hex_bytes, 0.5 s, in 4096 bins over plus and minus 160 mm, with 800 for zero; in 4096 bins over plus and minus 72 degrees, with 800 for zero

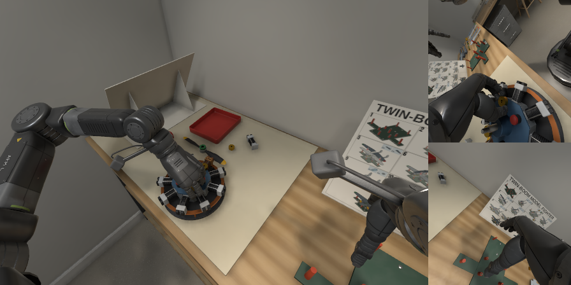R 222 324 131, 0 100 0, 67 0 74, 96, tips 15 -12 123, 21 106 124, 4 106 125, -13 107 122, -28 104 102. L -102 460 309, 10 97 20, -69 -8 72, 19, tips 15 -28 125, 24 -64 125, 7 -61 126, -10 -40 66, -21 -39 60. Base. Camera 1398, -5 68 73, 100 8 0

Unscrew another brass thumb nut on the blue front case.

8037F97FC8008008000008008008008008008008008008008008008008008008008037F77FB7568183AEF9F8177537D57F885A7F57F480E7E58007F97C38077F97C2800800800
